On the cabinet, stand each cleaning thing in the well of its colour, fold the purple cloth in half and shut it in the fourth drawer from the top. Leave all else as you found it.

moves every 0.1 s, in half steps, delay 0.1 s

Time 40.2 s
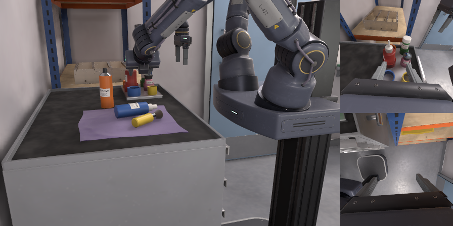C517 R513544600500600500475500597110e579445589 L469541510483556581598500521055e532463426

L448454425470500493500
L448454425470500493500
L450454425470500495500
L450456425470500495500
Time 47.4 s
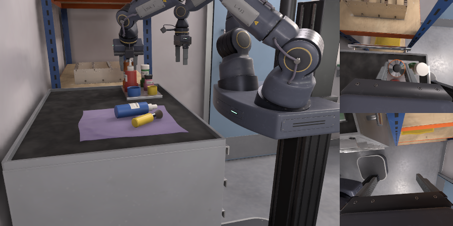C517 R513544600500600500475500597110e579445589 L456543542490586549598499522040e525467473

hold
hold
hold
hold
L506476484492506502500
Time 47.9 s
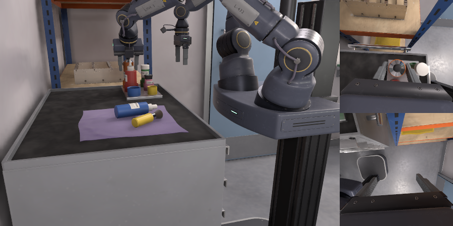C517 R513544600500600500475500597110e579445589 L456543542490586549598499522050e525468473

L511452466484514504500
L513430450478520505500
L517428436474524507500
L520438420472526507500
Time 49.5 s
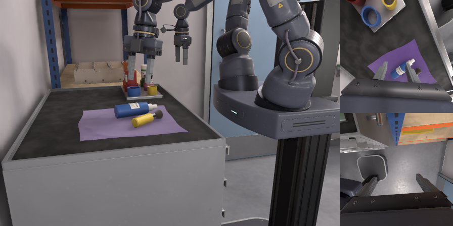C517 R513544599500600500475500597110e579444588 L475543468486599490590508457050e546446453

L529534389476520505500e520490484
L528532395478520505500e518492488
L526528405478520505500
L520522426484514504500
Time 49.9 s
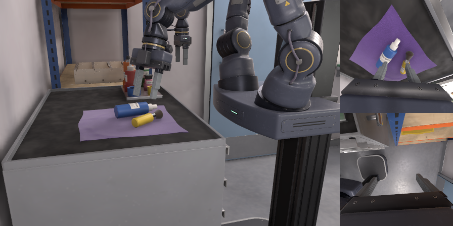C517 R513544599500600500475500597110e579445588 L480550446480595477582503443050e551444449

L513514452490508502500
L509506472494504502500
L506502486
hold
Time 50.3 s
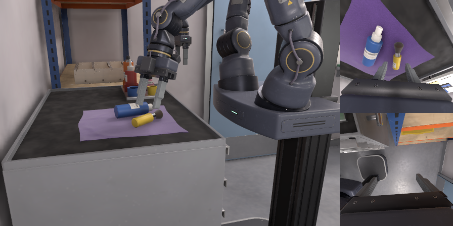C517 R513544599500600500475500597110e579445588 L482553437477593471578500438050e551444447

hold
hold
L502512500500500500492
L502526498
L504534498
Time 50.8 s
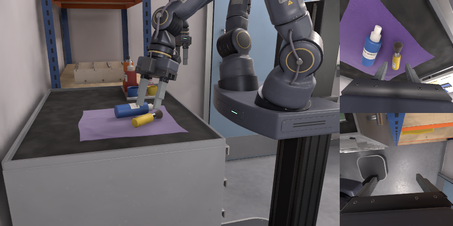C517 R513544599500600500475500597110e579445588 L483554436477593471578500438050e551444447

L504532498
L502528498
L502522500
hold
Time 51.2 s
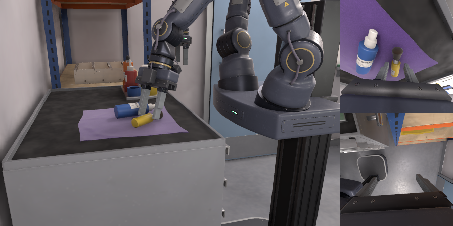C517 R513544599500600500475500597110e579445588 L483561436477593471578500438042e546446449

L502502500
hold
hold
L502498498500500500492
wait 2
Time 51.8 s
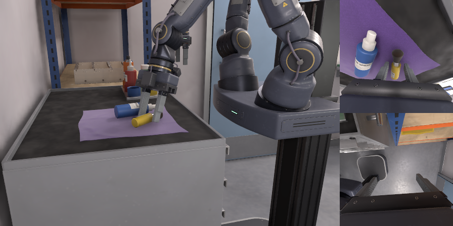C517 R513544599500600500475500597110e579445588 L483563436477593471578500438042e545447450

hold
L502500500500500500492
hold
L504498500500500502492
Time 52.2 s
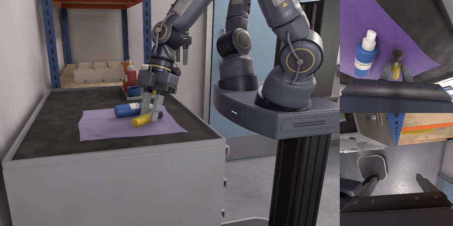C517 R513544599500600500475500597110e579445588 L483563436477593471578500438026e545447450

L504498498
L502498498500500500500
L502500498
L502500500500500500492
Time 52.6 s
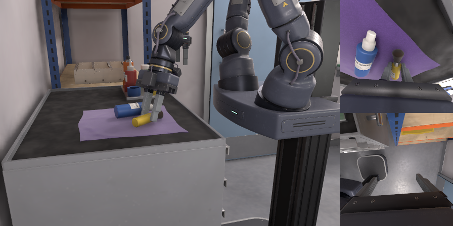C517 R513544599500600500475500597110e579445588 L483562436477593471578500438024e545447450

hold
hold
L504472500508500494500
L506442502516500488500
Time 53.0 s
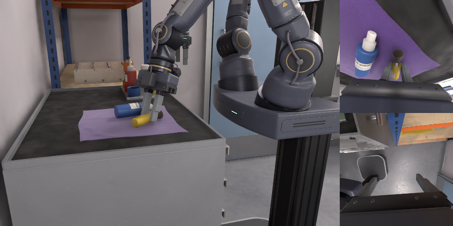C517 R513544600500600500475500597110e579445588 L483561437478594472578500438024e546446448

L506416504524498483500
L508406510529498479500
L507410522533498477500
L507426534533498477500
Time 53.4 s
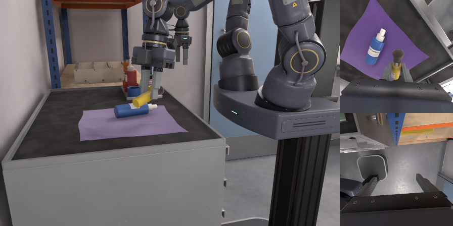C517 R513544599500600500475500597110e579445588 L484545438490599488579501439024e554444437

L505446546533498477500
L503462554532498479500e478510497
L503476562533498477500
L502488570533498477500
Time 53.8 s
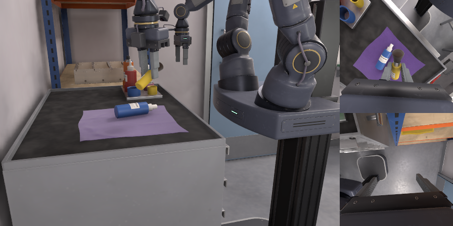C517 R513544599500600500475500597110e579445588 L484534448507599512580502440024e553445433

L504500578531498477500
L504506582533496477500
L502508584533496479500
L500508582533498479500
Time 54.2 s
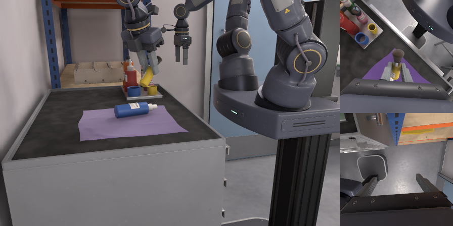C517 R513544599500600500475500597110e579444588 L484534465523591535582502442024e544450433

L502508584533498479500
L502508584533498477500
L500506584531498477500
L500506582531496479500e454544513
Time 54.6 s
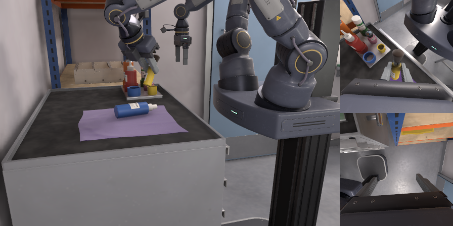C517 R513544599500600500475500597110e579444588 L484536483536576554582501443024e534458434

L500506582533496479500e454546513
L500506582533498479500
L500504580531498479500
L500504572529496479500
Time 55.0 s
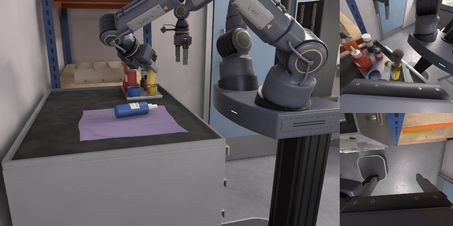C517 R513544600500600500475500597110e579444588 L483538501546555570583500445024e524468436

L501502552522498485500
L501500534514498490500
L502498518508498496500
L502500508504500498500
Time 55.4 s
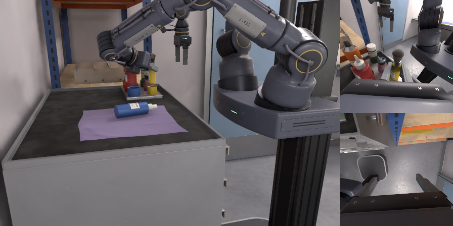C517 R513544599500600500475500597110e579444588 L483538511550539577584499446024e517477438

hold
hold
hold
L502508500
L502516500
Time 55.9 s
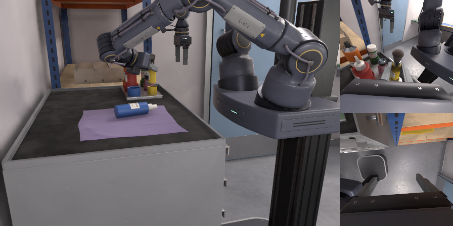C517 R513544599500600500475500597110e579444588 L483539512550538578584499446024e517479438

L502520498
L502520498
L502526498
L502528498
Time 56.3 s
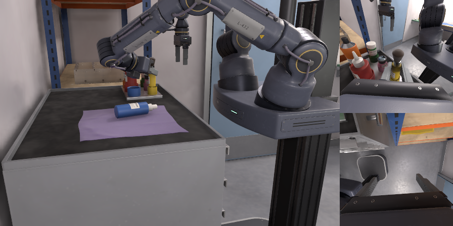C517 R513544599500600500475500597110e579444588 L483543512550538578584499446024e515481439

L502526498
L502522498
L502512498
hold
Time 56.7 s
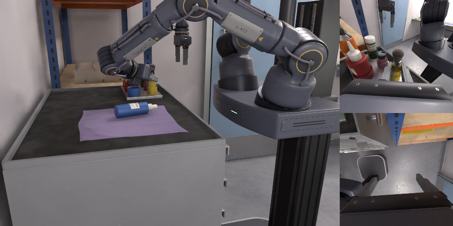C517 R513544600500600500475500597110e579444588 L483549512550538578584499446024e514485439

hold
L504498498500500500511
hold
hold
hold
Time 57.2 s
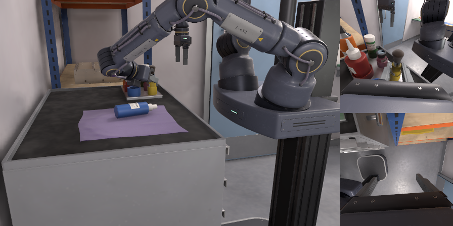C517 R513544599500600500475500597110e579444588 L483549512550538578584499446034e514484439

hold
hold
L502480498496502508517
L502462498488504514500
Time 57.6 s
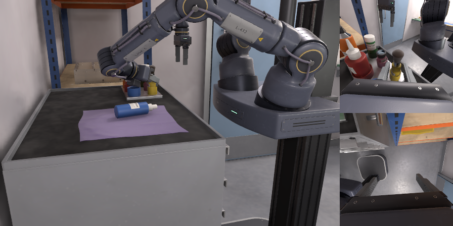C517 R513544599500600500475500597110e579444588 L483549512550539578584499446042e514483439

L502444496481506522500e531436523
L500438492477508525500e537430527
L498442486475510525500
L499454478475510525500
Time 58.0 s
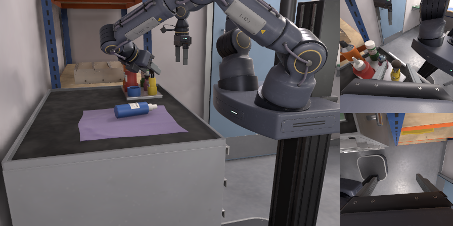C517 R513544600500600500475500597110e579445589 L483539512547554570582504442052e520472442

L497468470477510527500
L497480464477510527500
L497492458475510527500
L495502452475510527500
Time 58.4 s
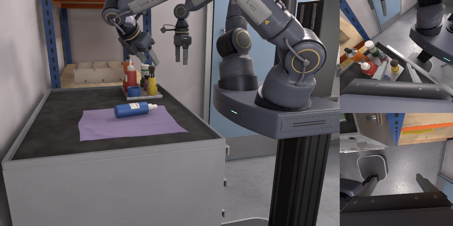C517 R513544599500600500475500597110e579444588 L481531506539573556576509436052e527462445

L493510446475510525500
L493518440475510525500
L493524440475510527500
L491526436475510527500
